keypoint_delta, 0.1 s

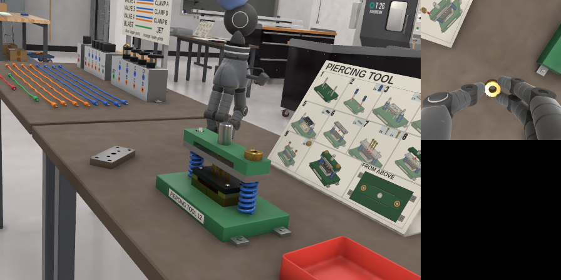R 66 278 1090, -2 100 0, -55 -1 -83, 18, tips 0 -21 176, 15 20 178, -15 19 178. Base. Camera 360, 3 27 96, 99 -10 0

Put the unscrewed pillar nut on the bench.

R504541515502499482507500517t500506498i500493498m500494498 B500500500
